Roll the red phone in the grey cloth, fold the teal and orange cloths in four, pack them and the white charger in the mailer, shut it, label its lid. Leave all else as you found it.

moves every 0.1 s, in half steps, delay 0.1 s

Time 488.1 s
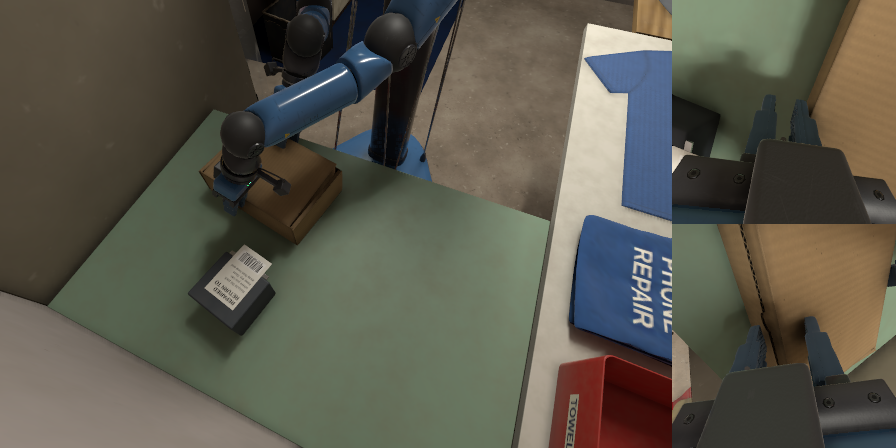C562 R466653385473587459452451427041e481631484 L439658344466594497541518589018e522597395

R500510502
R500508500498500500500
R500506500
hold
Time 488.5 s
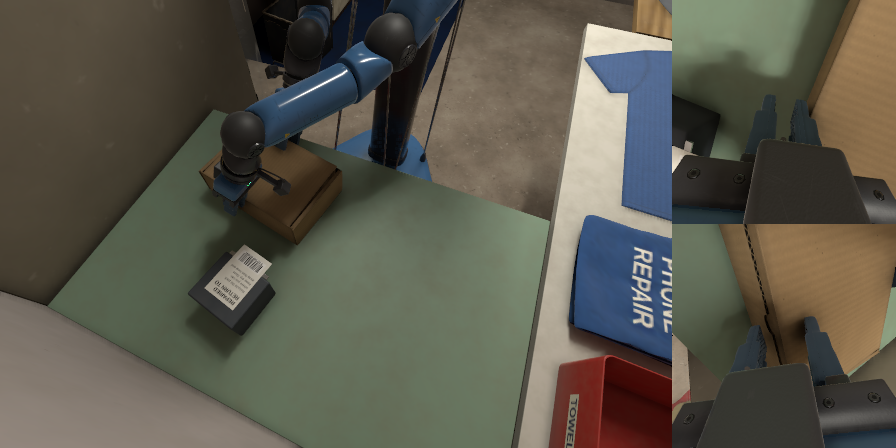C562 R466655385473587458452450428041e481631485 L439658344466594497541518589018e522597395

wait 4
R500502500
R500504500
R500506500
R500506500500502500500
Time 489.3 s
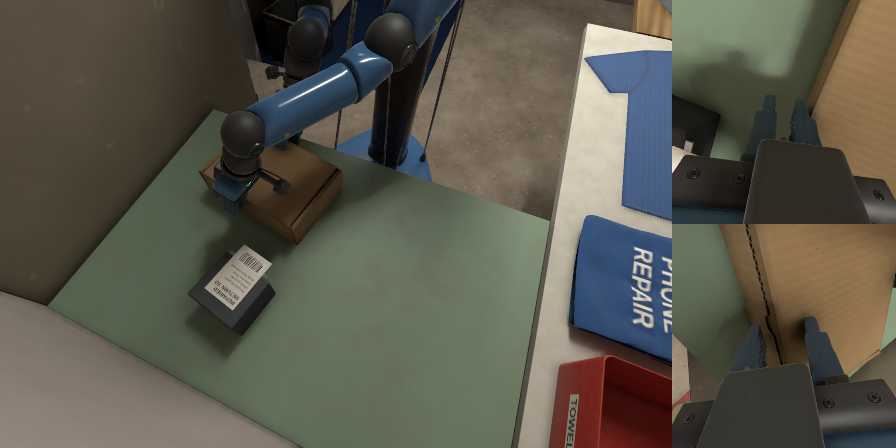C562 R466656385473587458452450428041e481631486 L439658344466594497541518589018e522597395

R500506500
R500506500
R500506502
R500506502
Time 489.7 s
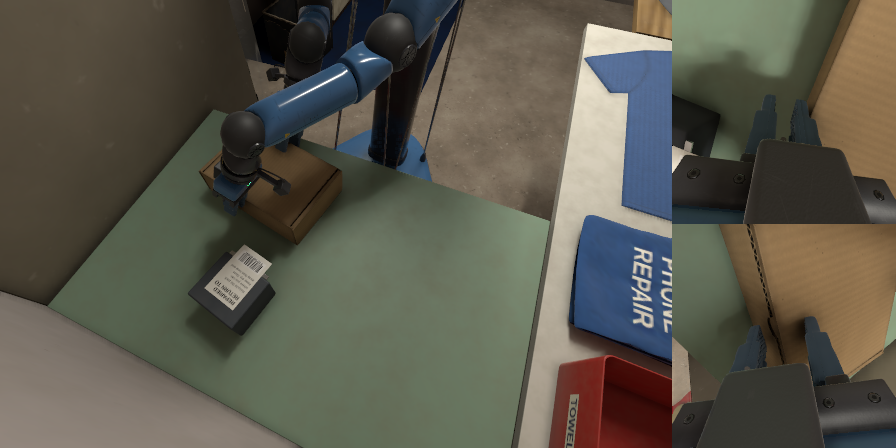C562 R466657385472587458452450428041e481631486 L439658344466594497541518589018e522597395

R502506500
R502506500
hold
R500502500502500500500
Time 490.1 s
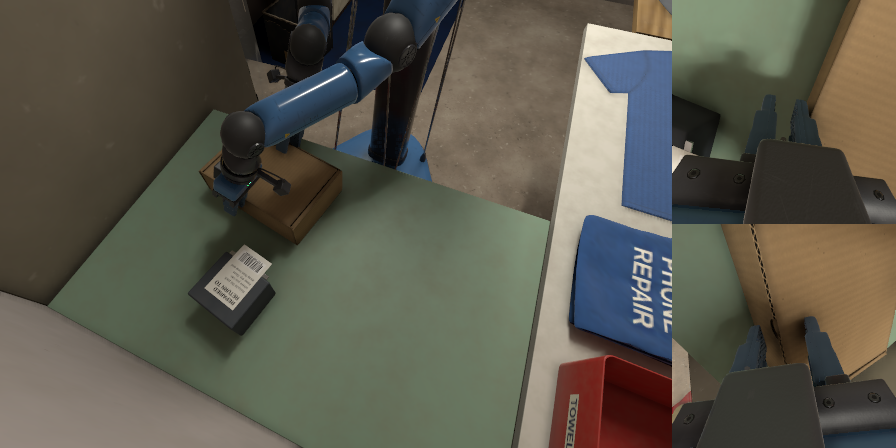C562 R466658385472587458452450428041e481631486 L439658344466594497541518589018e522597395

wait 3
R500502500
R500504500
hold
R500506500500500500500
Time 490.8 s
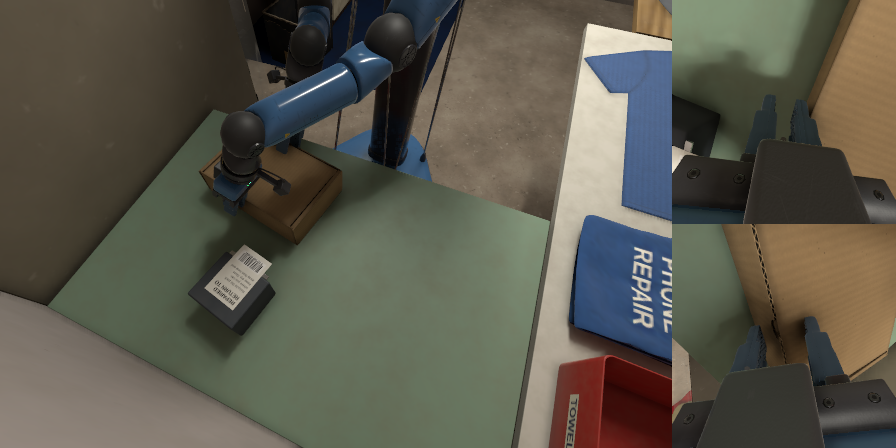C562 R466658385472587459452450428041e481631486 L439658344466594497541518589018e522597395

hold
R500508500
hold
R500500500500500500500
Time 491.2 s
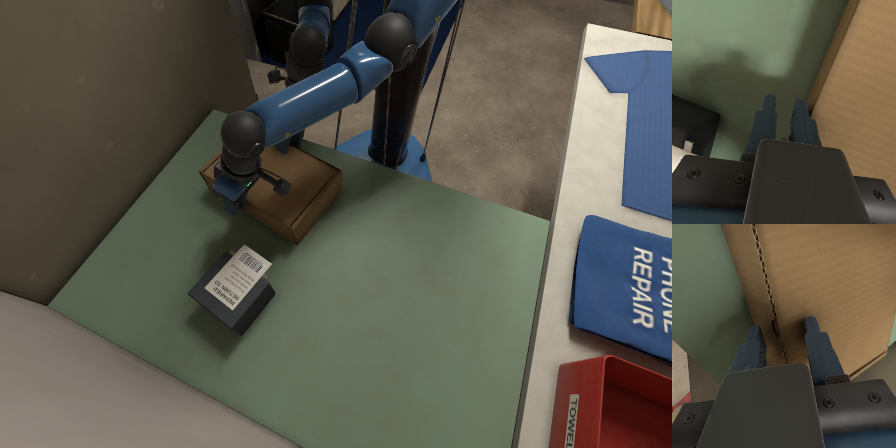C562 R466658385472586458452449428042e481631487 L439658344465594497541518589018e522597395

hold
hold
L500500500
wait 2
R500494500502500500500
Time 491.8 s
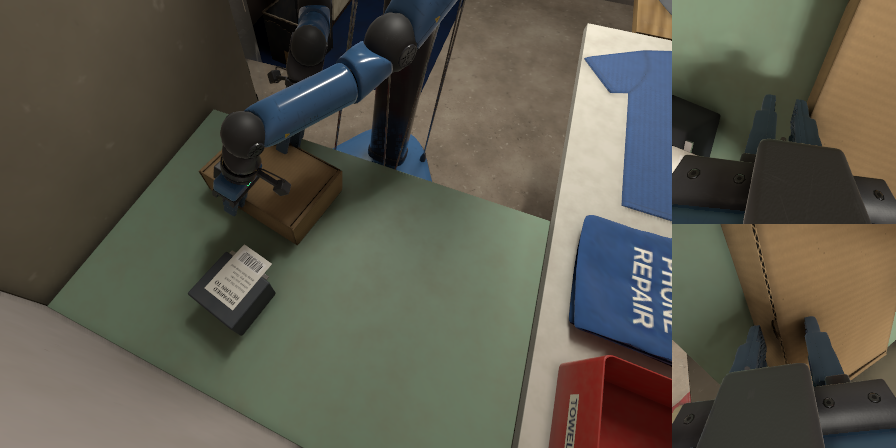C562 R466658385472586458452449428041e481631487 L439658344466594497541518589018e522597395

R500488500
R500480500
R500474500
R500472500
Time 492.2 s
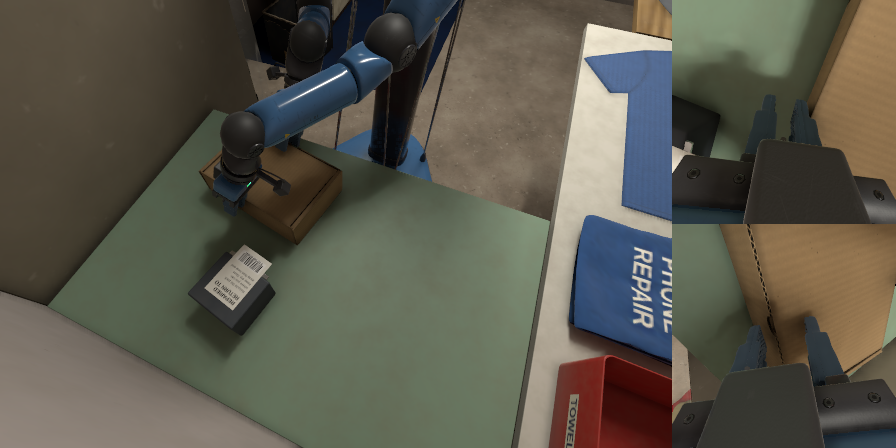C562 R466655386472587459452450428041e481631486 L439658344466594497541518589018e522597395

R500476500
R500480500
R500486500
hold
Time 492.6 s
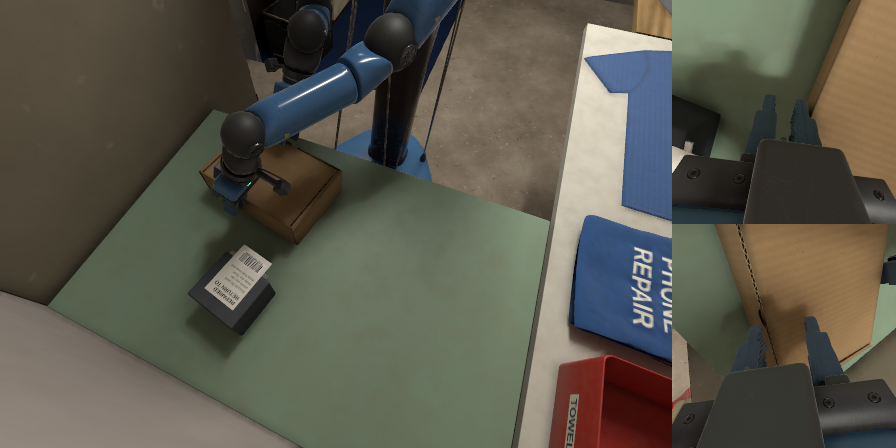C562 R466650386472587459452450428041e481631484 L439658344466594497541518589018e522597395

hold
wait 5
R494494500498494500460 L502500504
R486488499494490500500 L505500508
R478484499492484503500 L509500511
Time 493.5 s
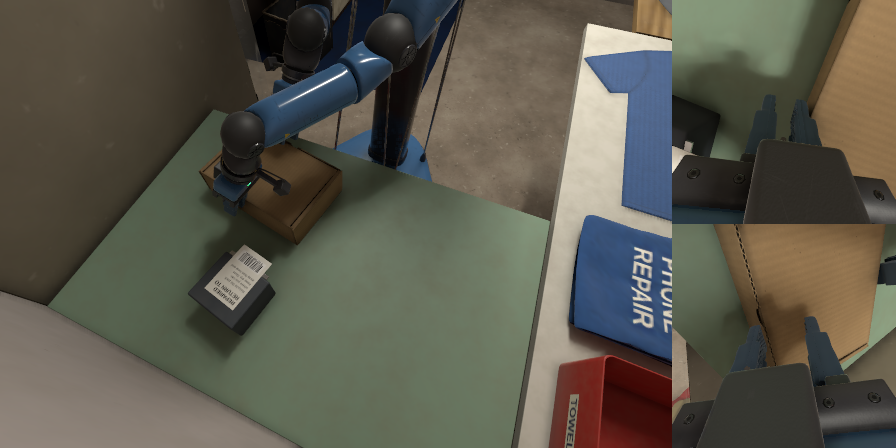C562 R465649385473586457454449427041e481631484 L439658344465594497541518589018e523598395

R472482502490480503500 L509500513
R470480502490480503500 L509500515
R470482500490480503500 L509500515
R472488500490478503500 L509500513
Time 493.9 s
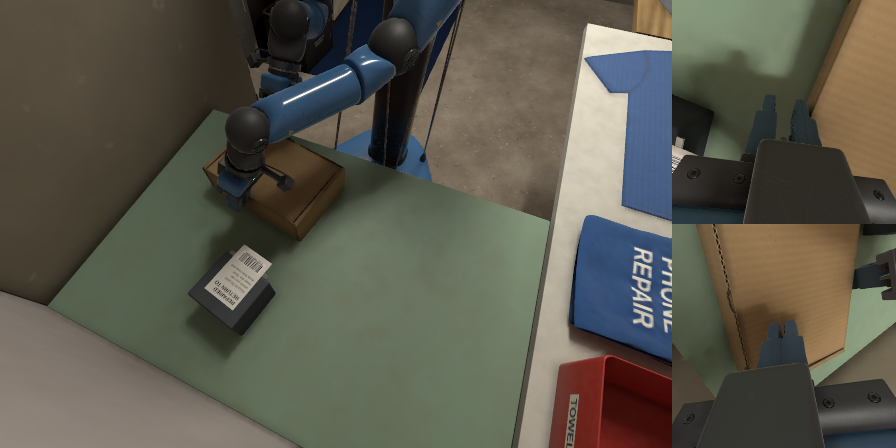C562 R459645385479582447466443425000e482631488 L441658347465594497541518589018e525602398

R472492502490478503500 L511502513
R470492502488480503500 L509500513
R470492500488480503500 L511502513
R470492500490478503500 L511500513
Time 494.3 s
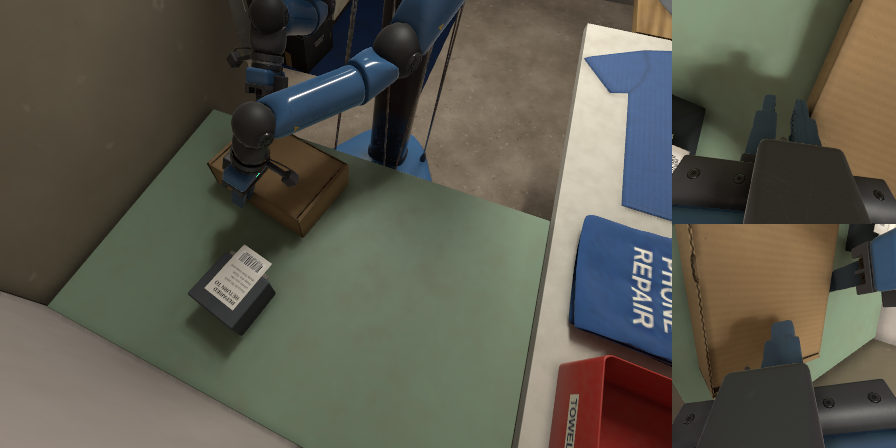C562 R452643385487577438479437426000e483630491 L443658350465594497541518589018e527605400

R470492500490478505500 L509500513
R472494502490478505500 L509500513
R472494502490480503500 L509500513
R470494502488480503500 L509502515
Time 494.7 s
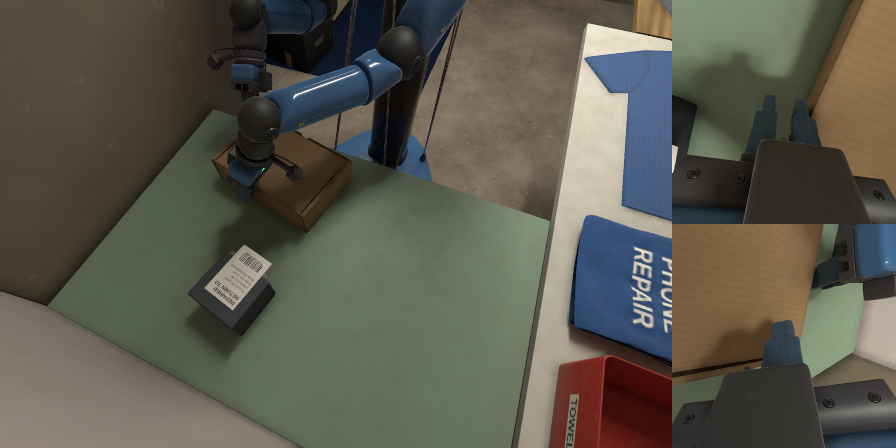C562 R447642385495573432492432427000e484630491 L445658352465594497541518589018e529607402

R472496502490480503500 L509500513
R478498501492484503500 L509500511
R484498501494488500500 L505500508
hold
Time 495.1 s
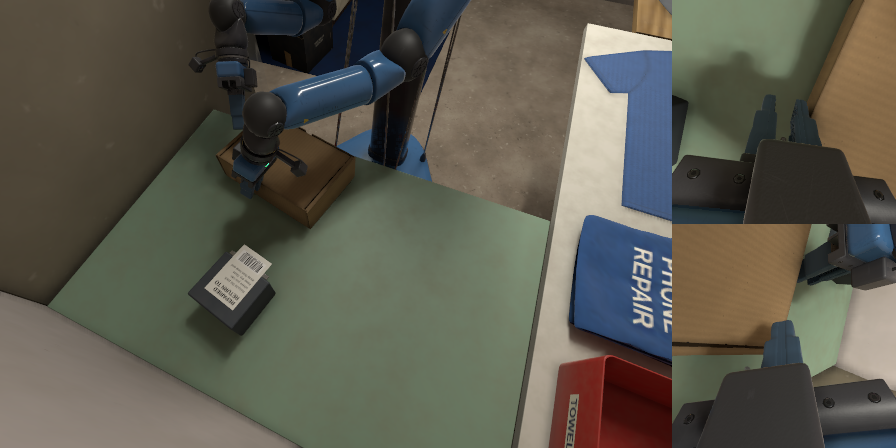C562 R440641386505567426504426433000e483631488 L447658355466594497541518589018e531610404

hold
hold
hold
L498484498500500500504
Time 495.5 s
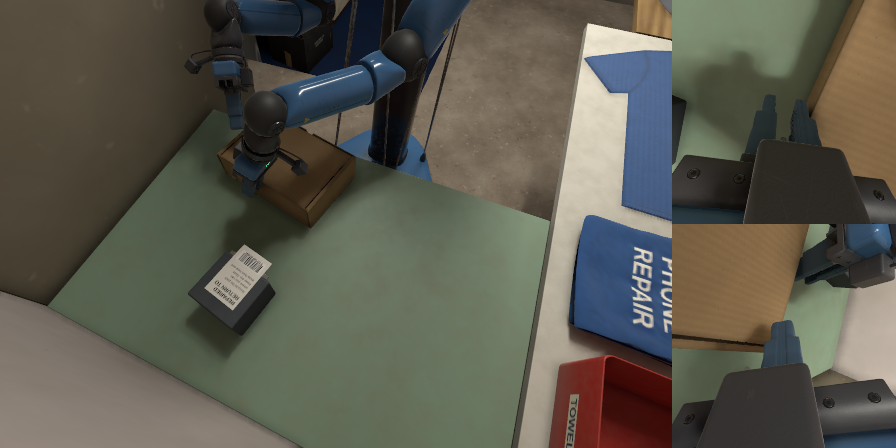C562 R440641386506567426505425434000e483631488 L447658356466594497541518589018e531610404

L496468494
L495456486494502504500
L497454482487502509500
L504460474481504513500
